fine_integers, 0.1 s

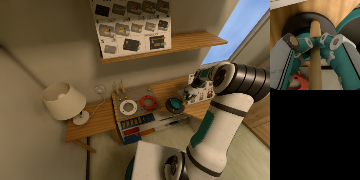R 604 -138 135, 0 0 -100, -89 46 0, 7, tips 0 -12 146, 12 -4 147, 7 9 146, -6 9 146, -10 -3 147. Camera 19 202 817, 64 13 -75, 20 -98 0
60419,-13771,13541,-16338,26785,5,674,0,-1193,14620,1239,-392,14650,688,939,14628,-615,856,14597,-1025,-279,14699

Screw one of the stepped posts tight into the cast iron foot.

60431,-13760,13471,-15035,27542,-12,3312,0,1772,12280,-2744,570,11047,-1624,-2341,11031,1586,-2226,11107,2980,802,10801
